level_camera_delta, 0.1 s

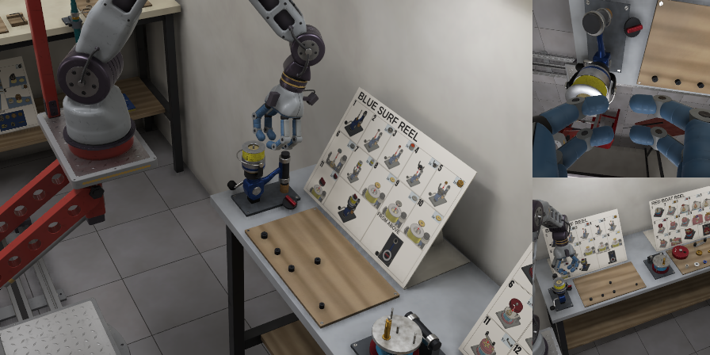R 19 914 1434, -31 94 -13, 59 8 -81, 20, tips 18 -19 130, 18 16 130, -18 16 130, -18 -16 130. Base. Camera 1105, 1 58 82, 100 -1 0

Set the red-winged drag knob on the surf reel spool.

R514529498496542511500t500502501i500502501m500502501r500498501
